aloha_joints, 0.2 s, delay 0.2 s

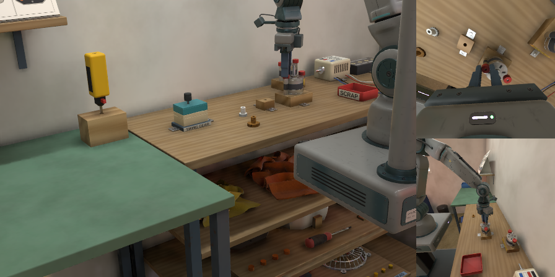R joints -7 20 -12 114 7 46 133, 506 -16 900, 1 1 -100, 63 -78 0, 19. Torso joints 440. Camera -677 889 1252, 83 -44 -35, -48 -87 -4
[-0.131, 0.348, -0.206, 1.987, 0.116, 0.804, 2.316, 0.17, 0.440]

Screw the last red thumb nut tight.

[-0.279, 0.364, -0.374, 1.985, 0.176, 0.812, 2.989, 0.00, 0.440]
